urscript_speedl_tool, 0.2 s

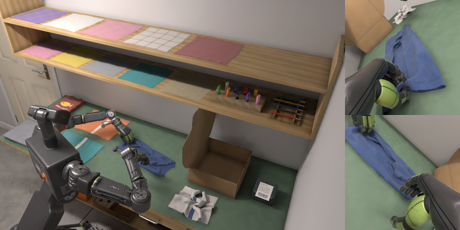R -196 1256 1238, 0 100 -2, 47 2 88, 59, tips 15 10 124, 21 84 125, 4 84 125, -13 85 121, -27 87 109. L -325 1367 1585, 15 98 -12, -79 19 58, 13, tips 16 -38 121, 21 -64 124, 4 -68 124, -13 -67 122, -27 -69 109. Base. Camera 1384, 0 58 82, 100 0 0

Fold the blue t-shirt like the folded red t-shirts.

speedl(in_tool([0.000, 0.000, 0.000, 0.00, 0.00, 0.00]), a=5) # right
rq_move(98) # right
set_thumb([0.000, 0.000, 0.000]) # right
set_index([0.000, 0.000, 0.000]) # right
set_middle([0.000, 0.000, 0.000]) # right
set_ring([0.000, 0.000, 0.000]) # right
set_little([0.000, 0.000, 0.000]) # right
speedl(in_tool([0.004, -0.007, 0.000, 0.00, 0.00, 0.00]), a=5) # left
rq_move(228) # left
set_thumb([-0.002, 0.009, 0.003]) # left
set_index([0.000, 0.000, 0.000]) # left
set_middle([0.000, 0.007, 0.001]) # left
set_ring([0.000, 0.010, 0.000]) # left
set_little([-0.001, 0.010, 0.000]) # left
set_base([0.000, 0.000, 0.00])
